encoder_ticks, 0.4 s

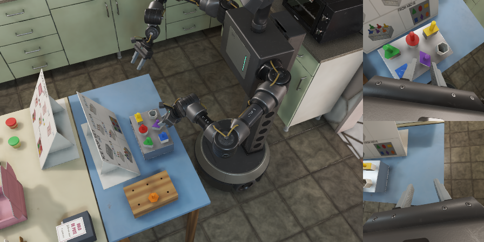R joints 96 54 -100 118 -58 -25 -49, 579 -293 185, 56 17 -81, 28 -96 0, 52. L joints 81 33 -84 114 -64 -27 -60, 559 101 158, 43 -38 -82, -66 -75 -1, 35. Torso joints 746. Camera 819 1013 1501, -21 -53 -82, -94 35 2
3136,2665,911,3389,1393,1764,1495,52,2970,2428,1092,3347,1319,1742,1364,35,746

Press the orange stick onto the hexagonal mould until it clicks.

3137,2665,911,3389,1393,1765,1496,52,2990,2561,1099,3368,1323,1773,1363,35,745
